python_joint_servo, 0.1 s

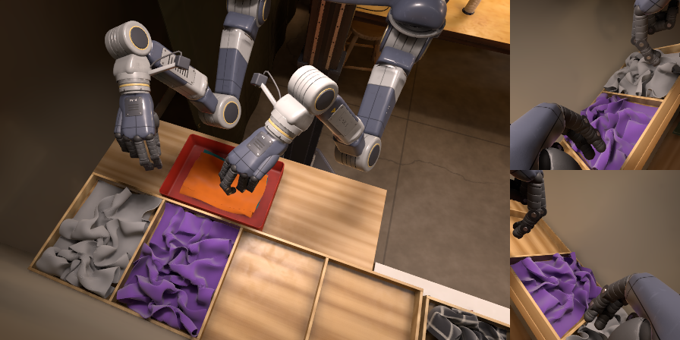R joints 0 65 26 93 16 -112 -36, 582 -240 507, 30 14 -94, 84 42 33, 26, tips 15 26 124, 24 68 125, 6 67 125, -10 40 66, -21 39 60. L joints -8 67 -25 88 22 -94 14, 573 -50 506, 26 -14 -96, -83 47 -29, 27, tips 15 -26 124, 24 -67 126, 6 -68 125, -10 -41 66, -22 -39 60. Torso joints 711. Base. Camera 821 83 1092, -43 -17 -89, -34 94 -1
right.servo_j([-0.004, 1.135, 0.456, 1.621, 0.271, -1.950, -0.631])
right.gripper.move(0.026)
right.move_thumb(0.015, 0.026, 0.124)
right.move_index(0.024, 0.068, 0.125)
right.move_middle(0.006, 0.067, 0.125)
right.move_ring(-0.010, 0.040, 0.066)
right.move_little(-0.021, 0.039, 0.060)
left.servo_j([-0.135, 1.169, -0.428, 1.534, 0.379, -1.637, 0.244])
left.gripper.move(0.027)
left.move_thumb(0.015, -0.026, 0.124)
left.move_index(0.024, -0.067, 0.126)
left.move_middle(0.006, -0.068, 0.125)
left.move_ring(-0.010, -0.041, 0.066)
left.move_little(-0.022, -0.039, 0.060)
torso.move(0.711)
base.move(0.000, 0.000, 0.000)

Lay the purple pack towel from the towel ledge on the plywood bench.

right.servo_j([-0.002, 1.254, 0.372, 1.387, 0.223, -1.928, -0.623])
left.servo_j([-0.148, 1.309, -0.398, 1.271, 0.453, -1.635, 0.143])
